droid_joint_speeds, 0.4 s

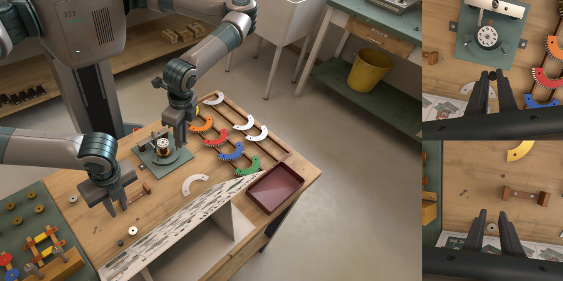R joints 93 39 -98 90 -87 84 -129, 661 -242 80, -2 1 -100, 0 100 1, 23. L joints 96 19 -97 98 -86 84 -80, 595 28 117, 2 0 -100, -38 93 0, 15. Torso joints 649. Base. Camera 1067 -339 821, -44 48 -76, 66 75 9

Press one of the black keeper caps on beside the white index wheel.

[-0.10, -0.09, 0.01, -0.44, -0.02, -0.06, -0.34, 0.82, -0.07, -0.05, 0.00, 0.28, -0.10, -0.04, -0.22, 1.00, 0.000, 0.000, 0.000, 0.000]
